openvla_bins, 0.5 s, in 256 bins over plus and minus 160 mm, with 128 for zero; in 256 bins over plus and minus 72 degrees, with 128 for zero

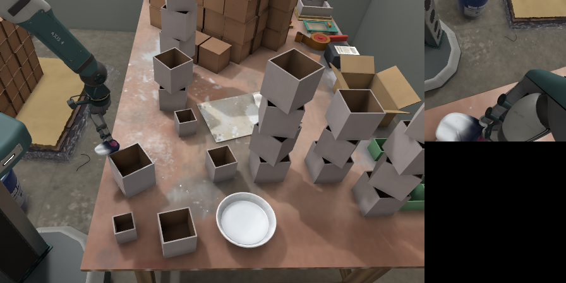R -346 -10 1040, 28 92 28, -50 -11 86, 0, tips 12 37 124, 23 45 124, 5 49 126. Base. Camera 1709, 8 -67 -74

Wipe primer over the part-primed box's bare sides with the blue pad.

126 179 179 128 128 128 0 128 128 128 128 128 128 128 128 128 128 128 128
